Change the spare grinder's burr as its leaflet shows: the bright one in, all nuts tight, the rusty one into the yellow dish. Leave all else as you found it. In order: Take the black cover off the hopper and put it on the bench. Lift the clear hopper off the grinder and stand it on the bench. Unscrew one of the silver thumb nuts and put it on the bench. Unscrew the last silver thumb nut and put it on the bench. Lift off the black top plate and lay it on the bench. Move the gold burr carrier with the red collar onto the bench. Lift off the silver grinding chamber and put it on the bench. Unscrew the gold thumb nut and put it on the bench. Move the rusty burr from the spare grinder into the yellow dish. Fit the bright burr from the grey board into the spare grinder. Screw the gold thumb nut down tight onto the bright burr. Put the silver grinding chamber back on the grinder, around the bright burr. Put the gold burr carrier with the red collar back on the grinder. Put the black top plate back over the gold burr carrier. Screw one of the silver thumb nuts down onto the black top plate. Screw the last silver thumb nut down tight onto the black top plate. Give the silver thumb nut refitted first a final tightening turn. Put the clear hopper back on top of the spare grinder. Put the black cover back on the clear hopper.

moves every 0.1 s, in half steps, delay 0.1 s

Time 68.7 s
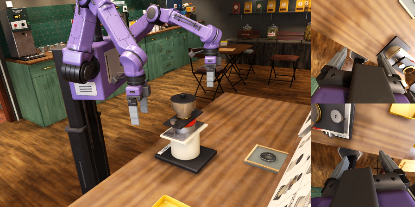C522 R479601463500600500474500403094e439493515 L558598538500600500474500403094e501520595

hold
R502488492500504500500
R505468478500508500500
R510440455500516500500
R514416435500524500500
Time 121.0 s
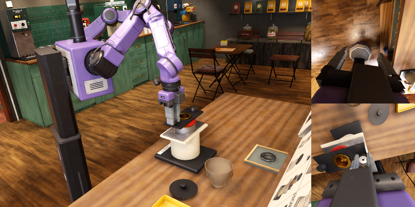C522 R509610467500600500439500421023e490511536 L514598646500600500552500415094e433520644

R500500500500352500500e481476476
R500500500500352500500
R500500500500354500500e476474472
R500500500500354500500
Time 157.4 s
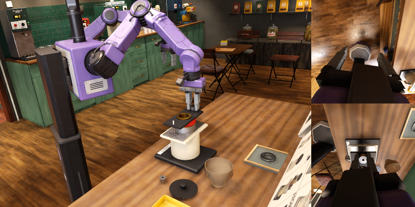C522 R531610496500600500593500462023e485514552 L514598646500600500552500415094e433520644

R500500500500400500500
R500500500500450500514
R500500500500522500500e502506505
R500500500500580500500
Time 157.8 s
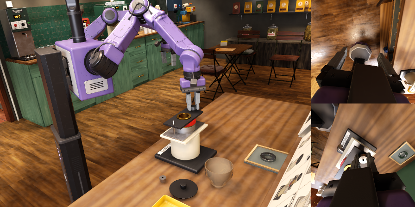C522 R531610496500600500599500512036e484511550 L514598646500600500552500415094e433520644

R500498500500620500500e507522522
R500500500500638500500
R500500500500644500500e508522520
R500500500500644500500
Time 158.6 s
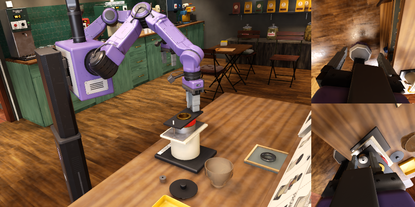C522 R531610495500600500526500403037e486517555 L514598646500600500552500415094e433520644

R497500501500646500500e505514512
R500500500500644500500
R500500500500644500500e504514509
R500500500500644500500
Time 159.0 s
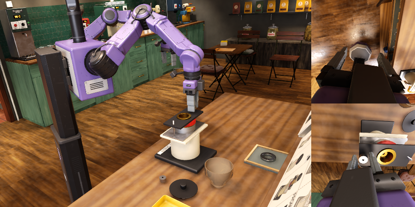C522 R531610496500600500448500414037e486519557 L514598646500600500552500415094e433520644

R500500500501646498500e503512508
R500500500501646498500
R500500500500646500500e503510508
R500498500500644500500
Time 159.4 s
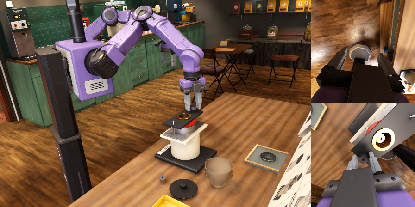C522 R531610496500600500402500478037e487520558 L514598646500600500552500415094e433520644

R500498500500644500500e503510508
R500500500500644500500
R498500499500644500500e503510508
R500500500500646500500
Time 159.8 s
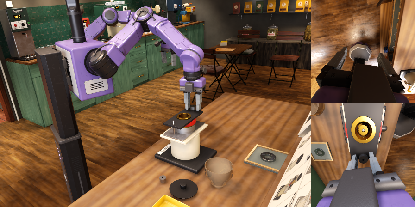C522 R531610496500600500417500555037e487522559 L514598646500600500552500415094e433520644

R500500500500646500500e501508507
R499500502500638500500
R499500502500600500500
R500500500500556500500
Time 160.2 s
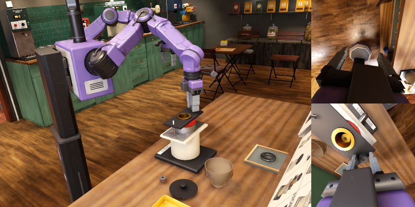C522 R531610496500600500480500598037e488523559 L514598646500600500552500415094e433520644

R500500500
R500500500500506500463
hold
hold
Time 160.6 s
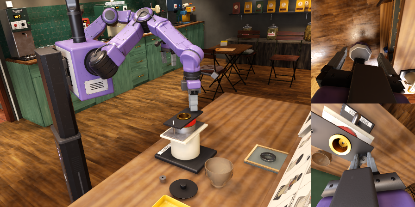C522 R531610496500600500496500600024e488523559 L514598646500600500552500415094e433520644

hold
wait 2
R498500499500456500500e501504503
R498500499500410500500
R498500499500374500500e500500500
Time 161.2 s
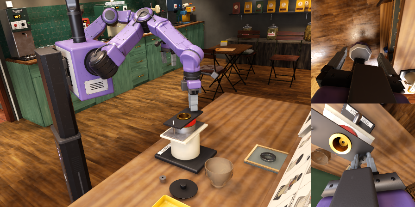C522 R531610496500600500486500599023e488523559 L514598646500600500552500415094e433520644

R498500499500360500500
R498500499500356500500e499496497
R500500500500356500500
R500500500500356500500e499496497
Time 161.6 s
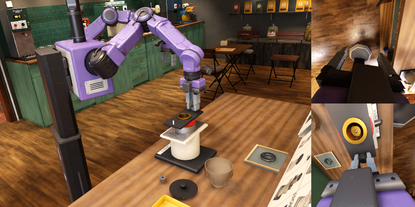C522 R531610496500600500421500562023e487522559 L514598646500600500552500415094e433520644

R500500500500356500500
R500500500500354500500e499494497
R500500500500354500500
R500500500500354500500e498494495
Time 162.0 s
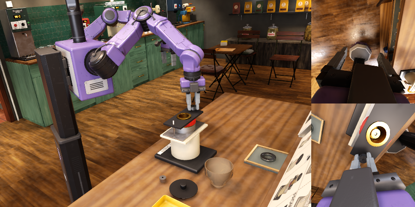C522 R531610496500600500401500486023e487521558 L514598646500600500552500415094e433520644

R500500500500354500500
R500500500500354500500e497492494
R500500500500354500500e497490492
R500500500500356500500e499492493
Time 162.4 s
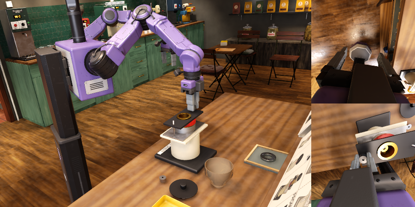C522 R531610496500600500442500419023e487519557 L514598646500600500552500415094e433520644

R500500500500356500500
R500500500500356500500e497488489
R500500500500354500500
R500500500500354500500e497488489
